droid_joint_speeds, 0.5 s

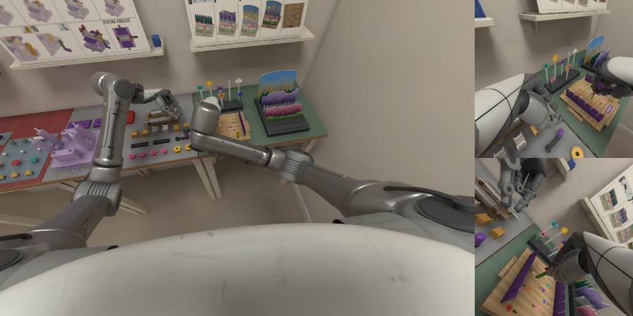R joints 40 8 -57 101 -14 -97 53, 625 34 115, 29 -23 -93, 96 13 26, 0, tips 18 46 133, 18 57 135, 7 48 68, -11 47 60. L joints 30 27 -6 106 58 -90 26, 641 189 138, -25 -47 -85, -94 33 9, 3, tips 16 -36 135, 17 -64 135, 7 -47 81, -11 -44 72. Torso joints 758. Base. Camera 122 -6 620, 50 -6 -86, -11 -99 0

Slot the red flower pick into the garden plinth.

[-0.13, 0.00, -0.09, 0.19, -0.10, -0.15, 0.02, 1.00, 0.000, 0.000, 0.002, 0.000, 0.000, 0.000, 0.000, 0.000, 0.000, 0.000, 0.000, 0.000, 0.00, 0.00, 0.00, 0.00, 0.00, 0.00, 0.00, 0.96, 0.000, 0.000, 0.000, 0.000, 0.000, 0.000, 0.000, 0.000, 0.000, 0.000, 0.000, 0.000, 0.000, 0.000, 0.000, 0.000]
